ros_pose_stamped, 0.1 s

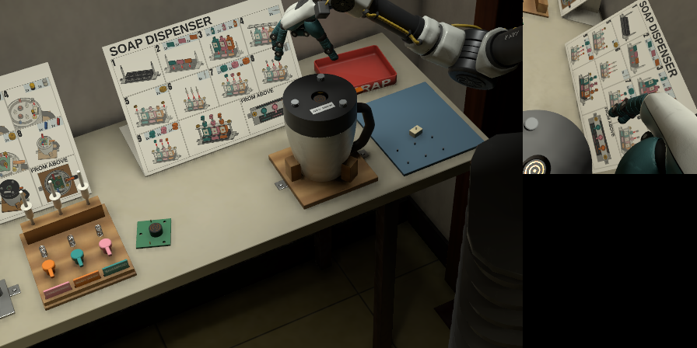R 485 -403 1075, -12 -1 -99, 98 -13 -12, 96, tips 15 -12 123, 24 105 124, 6 106 125, -10 40 66, -22 39 60. Base. Camera 206 1011 2150, 19 -69 -70, -98 -20 -7
pose: {position: {x: 0.4854, y: -0.4030, z: 1.0755}, orientation: {x: -0.749, y: -0.660, z: 0.048, w: 0.036}}
gripper: {position: 0.0960}
thumb: {thumb_x: 0.0150, thumb_y: -0.0123, thumb_z: 0.1230}
index: {index_x: 0.0237, index_y: 0.1054, index_z: 0.1243}
middle: {middle_x: 0.0061, middle_y: 0.1063, middle_z: 0.1253}
ring: {ring_x: -0.0102, ring_y: 0.0400, ring_z: 0.0664}
little: {little_x: -0.0216, little_y: 0.0390, little_z: 0.0596}
base: {forward: 0.0000, left: 0.0000, turn_left: 0.000}

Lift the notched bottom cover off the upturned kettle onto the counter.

pose: {position: {x: 0.4937, y: -0.3779, z: 1.0781}, orientation: {x: -0.740, y: -0.667, z: 0.064, w: 0.062}}
thumb: {thumb_x: 0.0149, thumb_y: -0.0120, thumb_z: 0.1231}
index: {index_x: 0.0231, index_y: 0.1056, index_z: 0.1243}
middle: {middle_x: 0.0059, middle_y: 0.1063, middle_z: 0.1253}
ring: {ring_x: -0.0102, ring_y: 0.0401, ring_z: 0.0662}
little: {little_x: -0.0208, little_y: 0.0394, little_z: 0.0593}
